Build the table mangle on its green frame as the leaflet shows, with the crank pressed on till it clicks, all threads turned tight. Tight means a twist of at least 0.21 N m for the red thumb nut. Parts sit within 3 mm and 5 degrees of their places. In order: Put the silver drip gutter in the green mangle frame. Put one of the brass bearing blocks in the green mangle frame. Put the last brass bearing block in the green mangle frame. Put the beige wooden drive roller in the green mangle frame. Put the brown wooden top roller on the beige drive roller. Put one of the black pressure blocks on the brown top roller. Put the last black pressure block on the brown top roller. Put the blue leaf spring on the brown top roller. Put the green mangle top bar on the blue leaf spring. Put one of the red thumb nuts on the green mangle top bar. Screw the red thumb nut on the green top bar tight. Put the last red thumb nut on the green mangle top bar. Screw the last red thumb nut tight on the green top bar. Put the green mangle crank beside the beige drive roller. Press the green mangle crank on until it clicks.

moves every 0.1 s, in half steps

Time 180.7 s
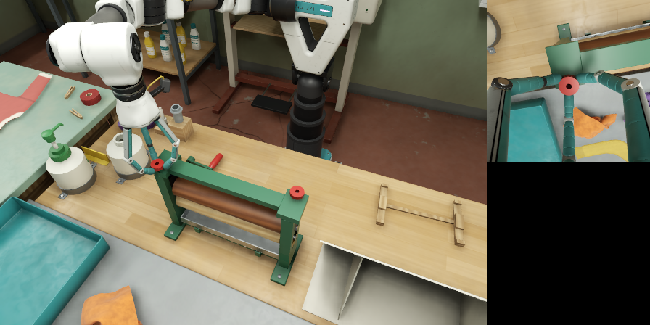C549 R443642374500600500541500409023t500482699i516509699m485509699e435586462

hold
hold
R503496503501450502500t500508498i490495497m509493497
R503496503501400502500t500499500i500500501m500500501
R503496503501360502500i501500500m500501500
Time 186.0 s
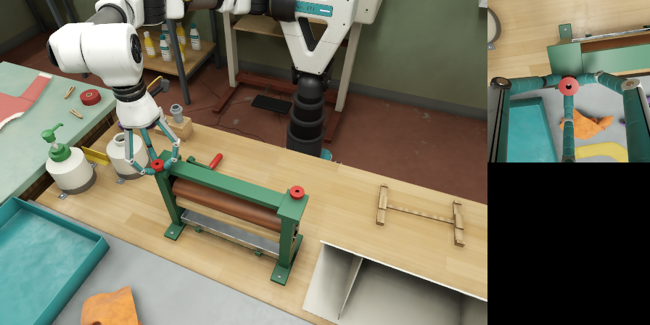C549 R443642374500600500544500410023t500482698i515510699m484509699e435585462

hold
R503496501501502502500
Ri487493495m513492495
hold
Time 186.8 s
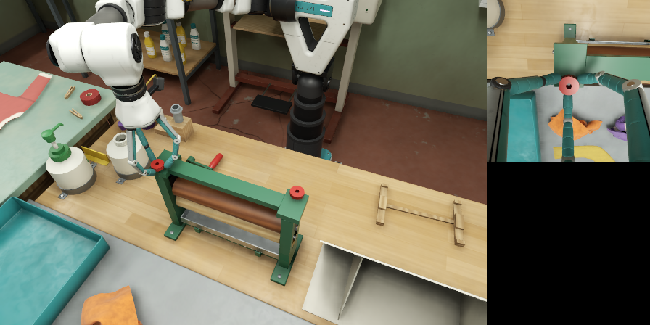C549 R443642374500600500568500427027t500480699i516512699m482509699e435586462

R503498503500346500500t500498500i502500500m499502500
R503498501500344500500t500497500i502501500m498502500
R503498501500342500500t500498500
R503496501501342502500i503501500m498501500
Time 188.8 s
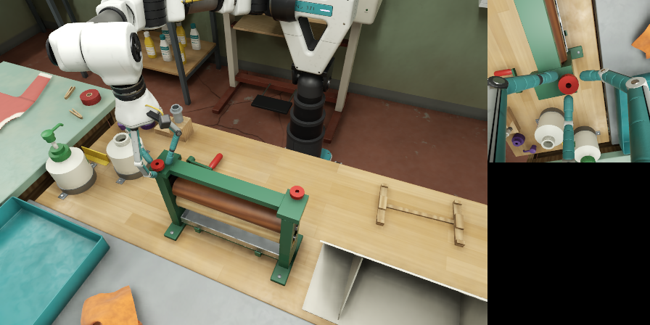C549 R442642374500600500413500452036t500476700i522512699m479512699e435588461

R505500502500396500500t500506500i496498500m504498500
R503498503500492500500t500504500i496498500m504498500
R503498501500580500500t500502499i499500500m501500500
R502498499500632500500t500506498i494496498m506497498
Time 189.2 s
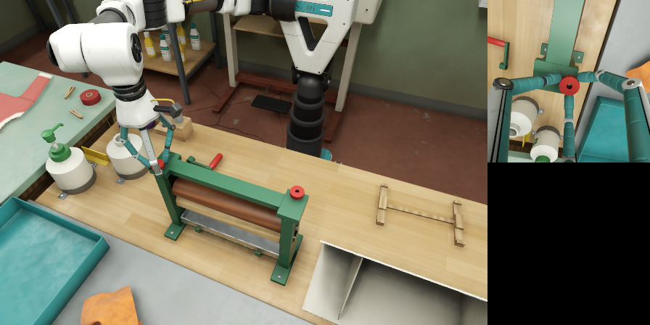C549 R443642374500600500427500431028t500481700i518510700m482511700e434589461

R503498501498650501500t500510497i488494496m511493496
R503496501498656501500t500514495i483491493m515490494
R503496501500658500500t500516495i481491493m516489494
R503496501500658500500t500516494i480490492m517487493
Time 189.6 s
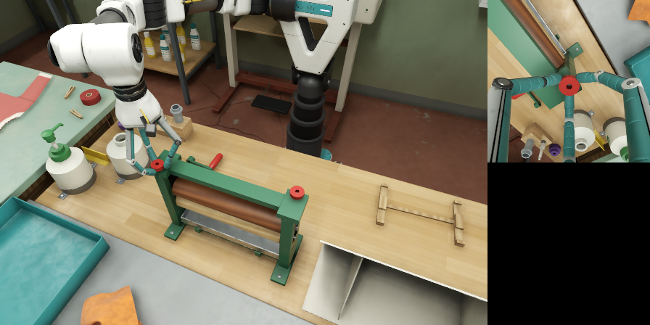C549 R443642374500600500401500511024t500482699i517509699m484510699e434589461

R501496502500658500500
R501496502501658502500
R501496504500658500500e502492499
R503496503498658501500
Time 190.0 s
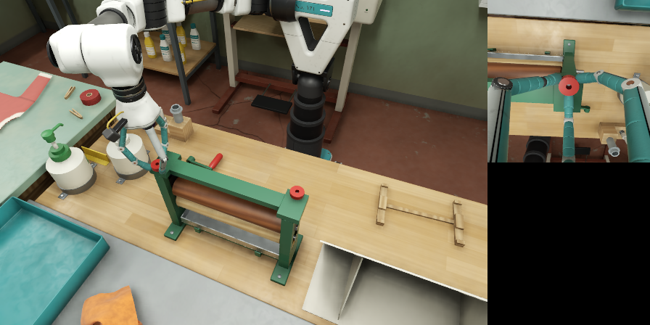C549 R443642374500600500438500578023t500482699i516509698m484509699e435588461

R503496503498656501500
R503496503498656501500
R503496503500658500500
R503496503500658500500
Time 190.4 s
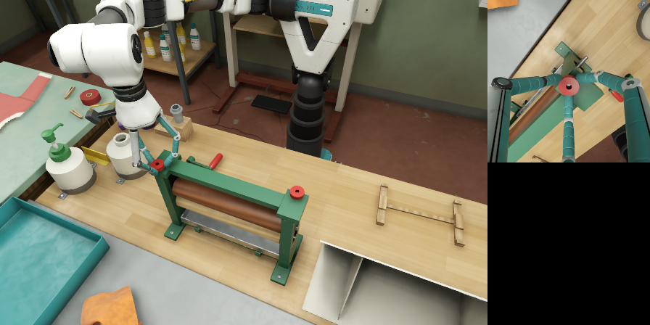C549 R443642374500600500533501595023t500482699i516509698m484509699e434587462

R503496503500658500500
R503496503500658500500
R503496503500658500500
R503496503500658500500
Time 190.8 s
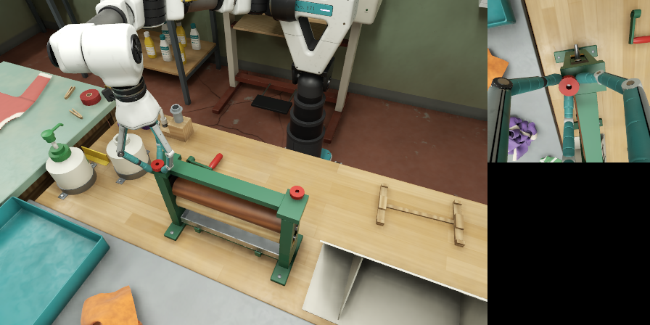C549 R442642374500600500590500544023t500482699i516509698m484509699e434587462

R503496501500656500500
R504496500500656500500
R504496500500656500500
R504496500498658501500m518486493
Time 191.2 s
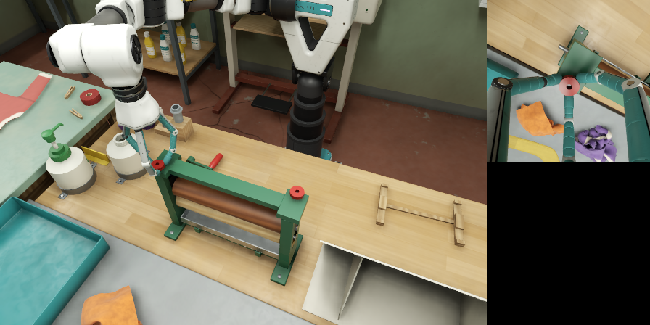C549 R442642374500600500585500447023t500483698i516509699m484509699e435587462

R503496501498632501500
R503496501500584500500
hold
hold
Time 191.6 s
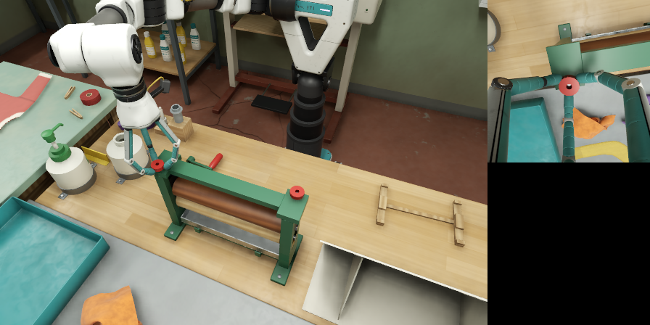C549 R443642374500600500544500410023t500482698i516509699m484509699e435586462

hold
hold
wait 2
R503494501500450500500t500508498i490495497m509493497
R503494501500400500500t500499500i500500501m500500501
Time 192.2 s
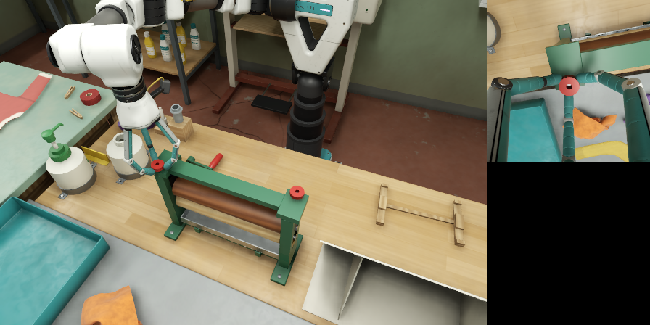C549 R443642374500600500542500409023t500482699i516509699m484509699e435586462

R503494501501362502500i501500500m500501500
R503494501501348502500t500499500i502500500m499501500
R505496502500344500500t500499500m499501499
R505498502500344500500t500497500i502500499m499502499
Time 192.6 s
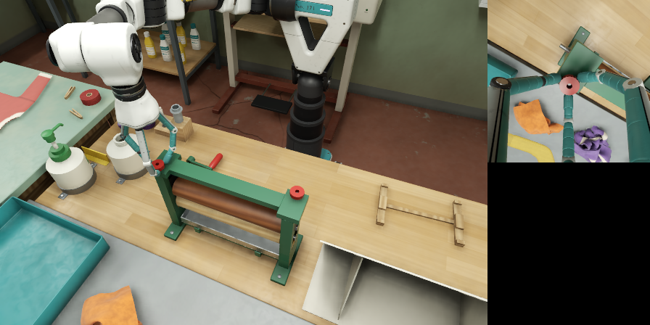C549 R442642374500600500596500473028t500480699i519510699m482510699e435587461

R503498501500344500500t500497500i503501500m498502500e500502500
R503498501501342502500i502501500
R503498501501342502500t500498500i501501500m498501500
R504496500500342500500t500498500i501501500m498501500
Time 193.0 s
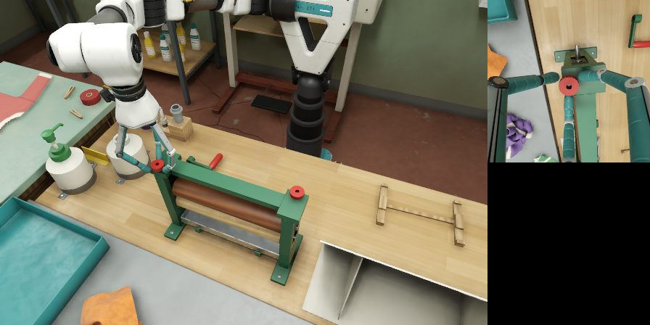C549 R442642374499600500581500558034t500477699i521511699m480512699e435587461

R505496502500342500500t500498500
R503498501500344500500
R503498501500344500500
R503498501500344500500i501501500
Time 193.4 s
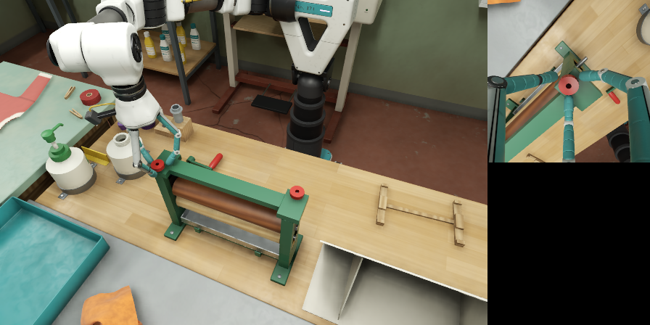C549 R443642374500600500506500600037t500475699i522512699m478513699e435588461

R503498501501342502500t500499501
R503498503501342502500
R503498503500342500500
R503498503502342499500
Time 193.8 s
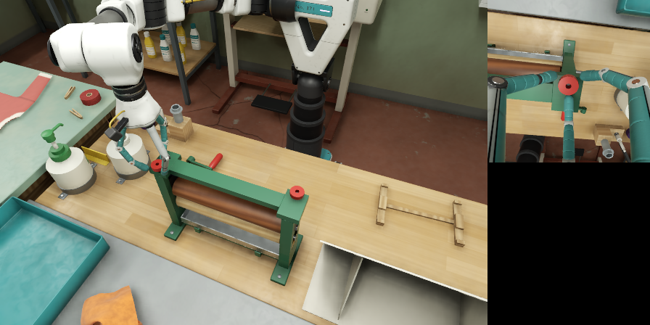C549 R443642374499600500425500566038t500474700i522513699m478513699e434588461

R503498501500344500500
R503496501500344500500
R504496500500344500500
R503496501501342502500t500504500i498499501m502499501
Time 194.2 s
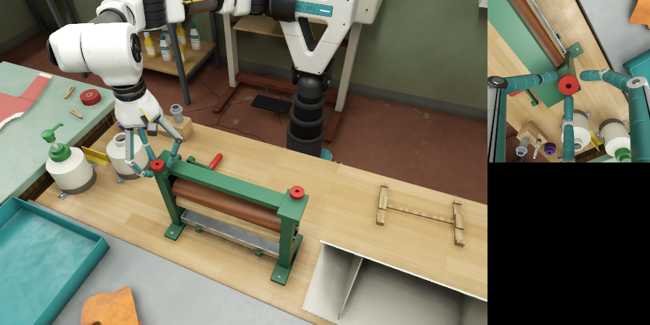C549 R442642374500600500401500484038t500474700i522513699m478513699e434589461

R504498500501342502500t500506500i494496501m503498501
R504500500500358500500t500506499i496498500m504498500
R503500501500442500500t500505500i495497500m505497500e501500497
R503498501500538500500t500504499i495498498m505497498
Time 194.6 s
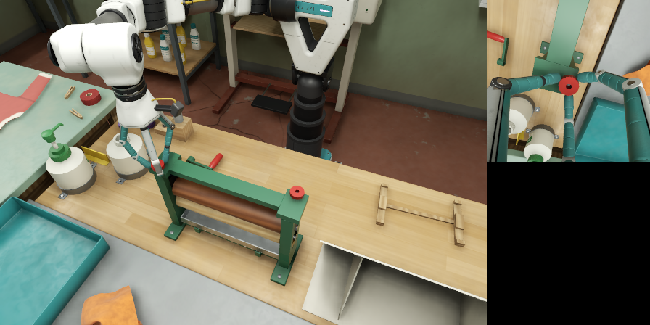C549 R443642374500600500440500420028t500480700i518510700m482510700e434589461

R503498501500612500500t500510497i488493496m512493496
R503498501500644500500t500516494i480489492m518489492
R503498501500654500500t500517494i479489492m519488492
R503496501498658501500
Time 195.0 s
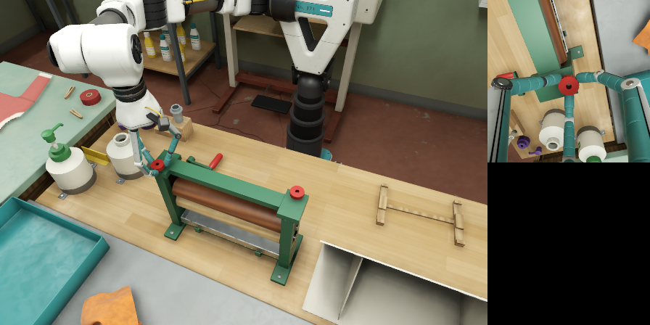C549 R443642374500600500403500477023t500482699i516509699m485510699e435589461

R503496501498658501500m518488493
R503496501498658501500m518487493
R503496501500658500500
R503496501500658500500
